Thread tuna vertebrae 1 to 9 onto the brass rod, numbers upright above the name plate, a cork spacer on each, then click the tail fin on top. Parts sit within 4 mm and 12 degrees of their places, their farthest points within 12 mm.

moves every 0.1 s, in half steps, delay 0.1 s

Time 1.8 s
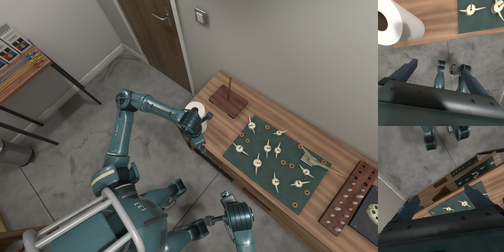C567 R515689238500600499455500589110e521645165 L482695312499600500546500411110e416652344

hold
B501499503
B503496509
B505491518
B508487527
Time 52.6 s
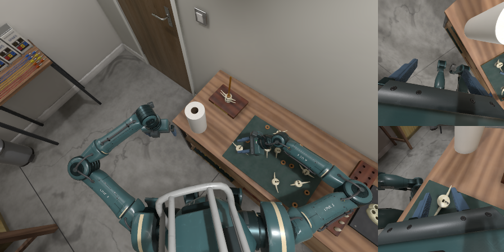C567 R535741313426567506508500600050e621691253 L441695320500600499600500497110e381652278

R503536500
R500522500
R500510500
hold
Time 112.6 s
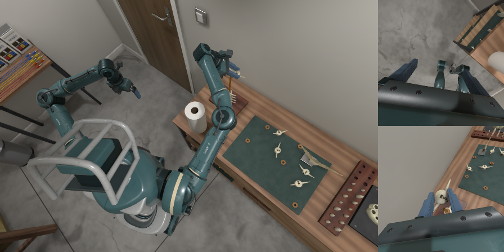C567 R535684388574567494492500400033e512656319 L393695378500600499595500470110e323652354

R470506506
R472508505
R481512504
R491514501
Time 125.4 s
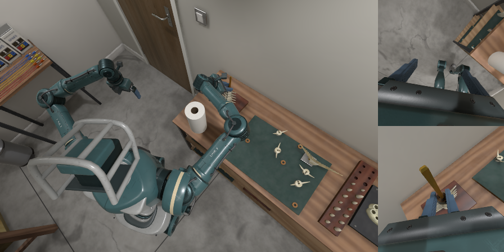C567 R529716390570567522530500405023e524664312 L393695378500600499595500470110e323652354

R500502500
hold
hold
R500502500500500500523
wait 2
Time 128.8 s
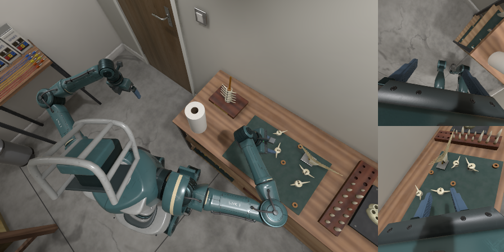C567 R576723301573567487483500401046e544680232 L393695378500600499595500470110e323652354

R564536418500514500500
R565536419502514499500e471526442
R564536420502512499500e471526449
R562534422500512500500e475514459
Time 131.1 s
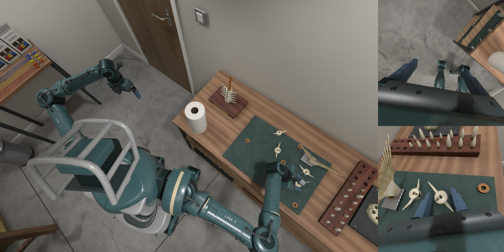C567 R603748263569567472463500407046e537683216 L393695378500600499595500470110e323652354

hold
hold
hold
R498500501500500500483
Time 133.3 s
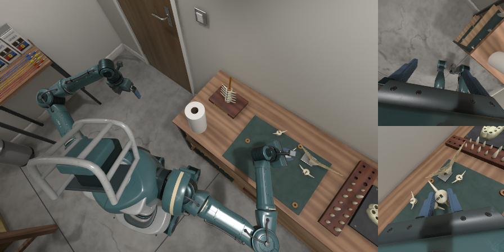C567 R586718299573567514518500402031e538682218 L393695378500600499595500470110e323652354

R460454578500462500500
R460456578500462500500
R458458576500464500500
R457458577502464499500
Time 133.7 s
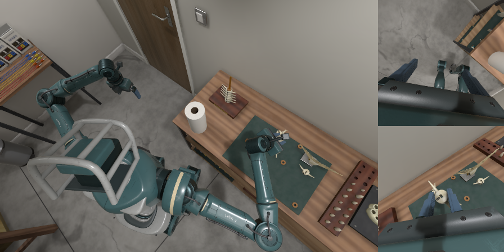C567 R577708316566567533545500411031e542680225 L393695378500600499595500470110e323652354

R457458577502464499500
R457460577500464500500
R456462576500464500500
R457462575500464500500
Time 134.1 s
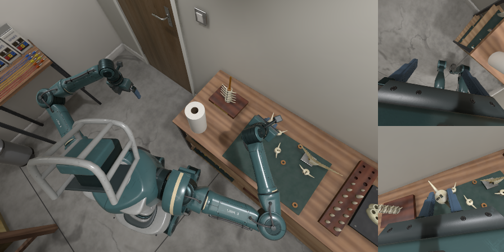C567 R567700334554567550568500427031e545677234 L393695378500600499595500470110e323652354

R457462575500464500500
R456462576503464500500
R454464574503464500500
R454466574500464500500e505476553
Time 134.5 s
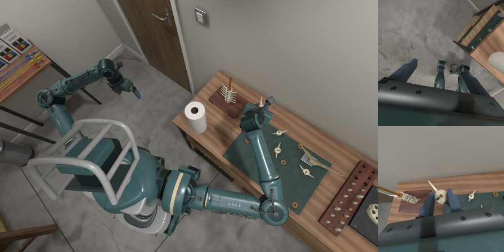C567 R557691350538567563585500448031e548673246 L393695378500600499595500470110e323652354

R454466574500464500500e504472554
R456466573502464499500
R455468571502464499500
R455468571500464500500
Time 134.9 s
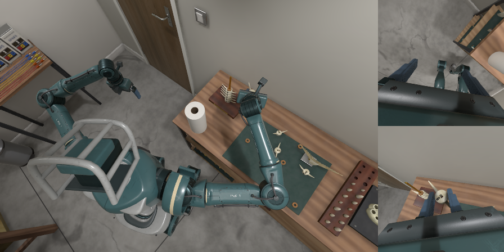C567 R547684367519567572596500474031e548667258 L393695378500600499595500470110e323652354

R455468571500464500500
R455468571502464499500
R455468571502464499500
R455474571502464499500
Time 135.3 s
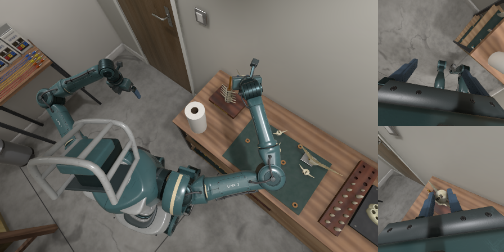C567 R537677383499567574600500501031e545663274 L393695378500600499595500470110e323652354

R457484567502466499500
R467512550500474500500
R479538532500484500500
R489544515502492499500
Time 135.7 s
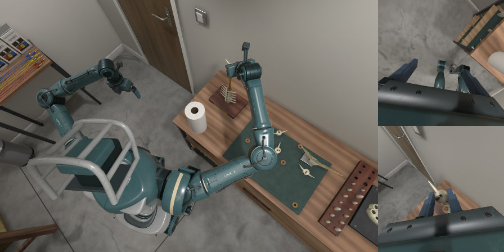C567 R528677396482567572597501524031e542664286 L393695379500600499595500470110e323652354

R496536505
R500520500500500500500
hold
hold
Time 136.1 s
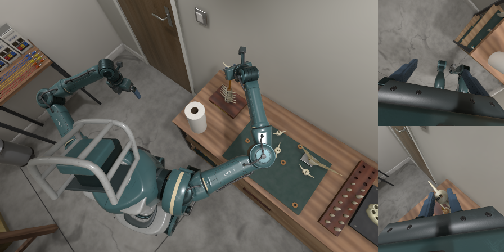C567 R528683397480567572596500526031e542666285 L393695378500600499595500470110e323652354

hold
hold
R500502493
R501504480
R501508474
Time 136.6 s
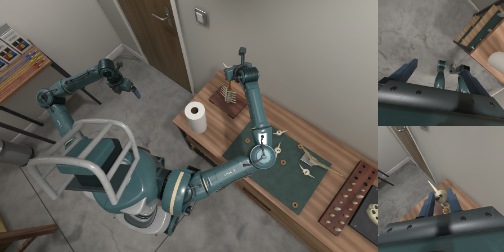C567 R528684395481567572597500526031e543666283 L393695379500600499595500470110e323652354

R500512473
R501514480
R500514490
R499514498
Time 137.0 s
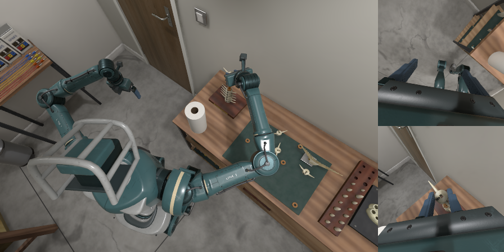C567 R528687391481567572597500526031e544668279 L393695378500600499595500470110e323652354

R500514500
R500524500
R500540500
R501560502
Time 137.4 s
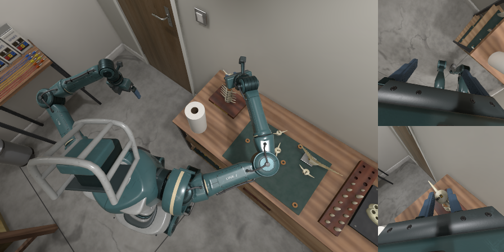C567 R528692391481567572597500526031e545670278 L393695378500600499595500470110e323652354

R500582500
R500586500
R500572500
R500552500
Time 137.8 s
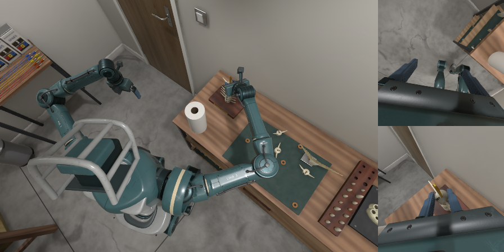C567 R528709391481567572597500526031e546676277 L393695378500600499595500470110e323652354

R500534500
R500518500
hold
hold
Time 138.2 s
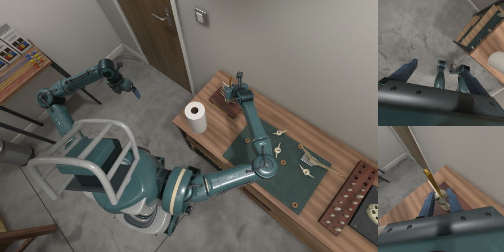C567 R528714391481567572597500526031e546677277 L393695378500600499595500470110e323652354

hold
R500502500500500500515
hold
hold
hold
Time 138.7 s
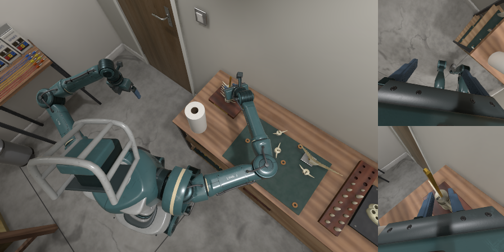C567 R528714391481567572597500526045e546677277 L393695378500600499595500470110e323652354

hold
hold
R500490500
R500476497
R504462482
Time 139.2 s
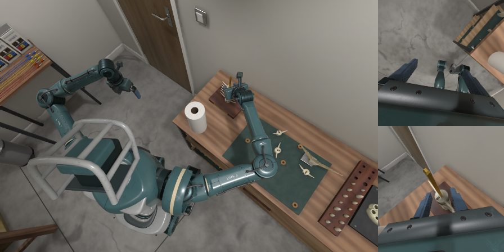C567 R528713391481567572597500526046e546677277 L393695378500600499595500470110e323652354

R511454460
R519456433
R523468412
R527482400
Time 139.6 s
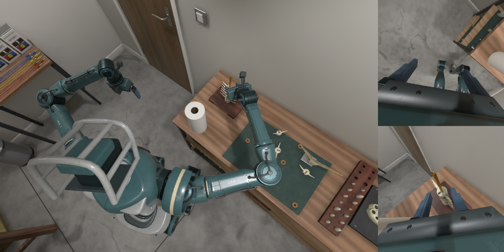C567 R531704380481567572597500526046e548675263 L393695378500600499595500470110e323652354

R531486395
R534494395498502501500
R539502399498504501500
R543510401500504500500
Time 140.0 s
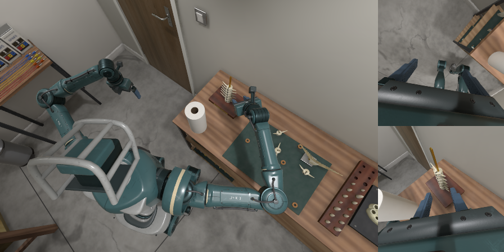C567 R538701357482567572597500525046e547676241 L393695378500600499595500470110e323652354

R547516400500504500500
R548518402500504500500
R548518405500504500500e462510419 Le500498500
R548518405498506501500e460514426
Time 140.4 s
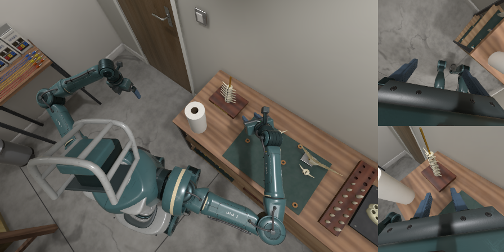C567 R548704335484567573598500521046e539677220 L393695378500600499595500470110e323652354

R548520402498506501500e457512432
R549522404500506500500e454510435
R548524405500506500500e455512444
R546528406e456516452
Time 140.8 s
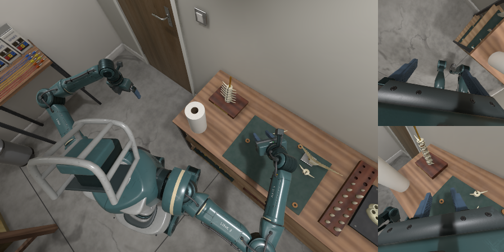C567 R559709313487567574599500517046e529680206 L393695378500600499595500470110e323652354

R547530408500504500500
R547536408500506500500
R546538406497506500500
R547538408497506500500
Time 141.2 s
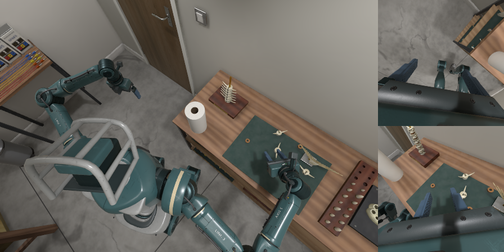C567 R569716292490567574599501513046e521683198 L393695378500600499595500470110e323651355

R546542409e478518483
R544544410500504500500e482526488
R545544412500506500500
R545546412499506498500
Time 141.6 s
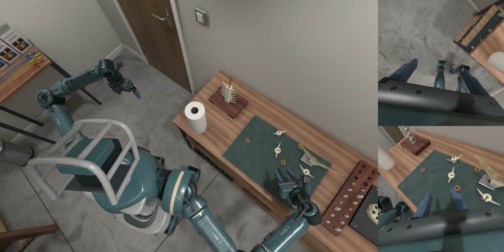C567 R578725272492567574600501510046e517688195 L393695379500600499595500470110e323652354

R544548410499506498500
R543546413
R541542417498504501500
R535536431498504501500
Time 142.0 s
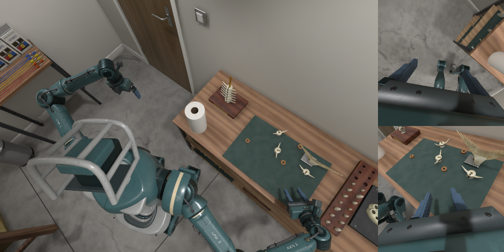C567 R588735252495566575600500507046e519690197 L393695378500600499595500470110e323652354

R524526451499504498500
R514514475
R506504491
hold
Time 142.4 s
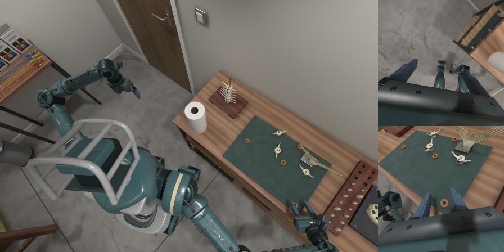C567 R592740243497567574600500504046e521691199 L393695378500600499595500470110e323652354

hold
hold
hold
R499512496500500500490
R500526493
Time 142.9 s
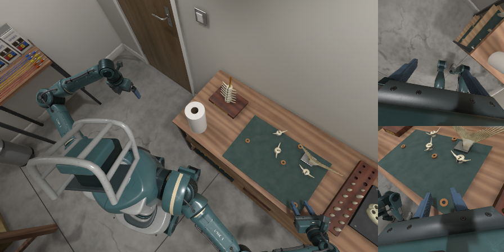C567 R592740243497567574600500504046e521692199 L393695378500600499595500470110e323652354

R500538493
R499542496
R500532500
R500520500
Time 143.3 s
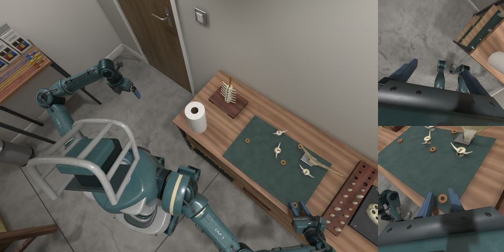C567 R592748242497567574600500504036e521695200 L393695378500600499595500470110e323652354

R500510500
hold
hold
hold
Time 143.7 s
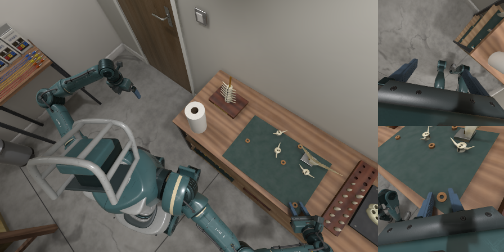C567 R592750242497567574600500504036e521695201 L393695378500600499595500470110e323652354

hold
R500500500500500500483
hold
hold
hold
